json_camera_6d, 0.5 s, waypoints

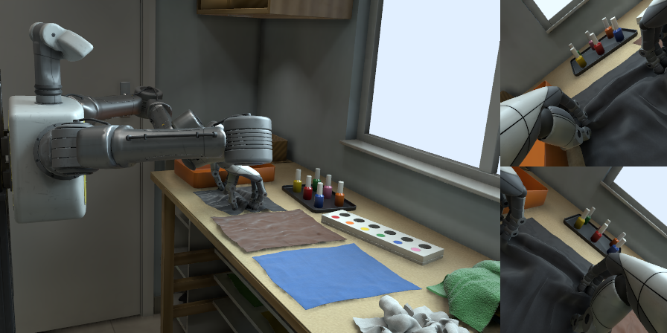R -19 111 1562, -6 97 25, 91 -5 41, 38, tips 14 24 134, 25 77 136, 6 77 135, -12 78 131. L -95 67 1722, -5 97 25, -91 6 -41, 4, tips 19 -55 132, 25 -70 135, 7 -80 134, -11 -73 131. Base. Camera 517, 5 -97 -25
{"right": {"position": [-0.019, 0.111, 1.562], "rotation": [-0.412, -0.251, 0.876, 0.909, -0.053, 0.413], "gripper": 0.038, "thumb": [0.014, 0.024, 0.134], "index": [0.025, 0.077, 0.136], "middle": [0.006, 0.077, 0.135], "ring": [-0.012, 0.078, 0.131]}, "left": {"position": [-0.095, 0.067, 1.722], "rotation": [0.413, 0.245, -0.877, -0.909, 0.061, -0.411], "gripper": 0.004, "thumb": [0.019, -0.055, 0.132], "index": [0.025, -0.070, 0.135], "middle": [0.007, -0.080, 0.134], "ring": [-0.011, -0.073, 0.131]}, "base": [0.000, 0.000, 0.000]}

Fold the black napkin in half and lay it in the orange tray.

{"right": {"position": [-0.017, 0.108, 1.561], "rotation": [-0.412, -0.246, 0.877, 0.909, -0.047, 0.414], "gripper": 0.038, "thumb": [0.014, 0.024, 0.134], "index": [0.024, 0.079, 0.135], "middle": [0.006, 0.078, 0.135], "ring": [-0.012, 0.078, 0.131]}, "left": {"position": [-0.095, 0.068, 1.722], "rotation": [0.416, 0.243, -0.876, -0.908, 0.049, -0.417], "gripper": 0.000, "thumb": [0.019, -0.057, 0.130], "index": [0.024, -0.070, 0.134], "middle": [0.007, -0.080, 0.134], "ring": [-0.011, -0.073, 0.132]}, "base": [0.000, 0.000, 0.000]}
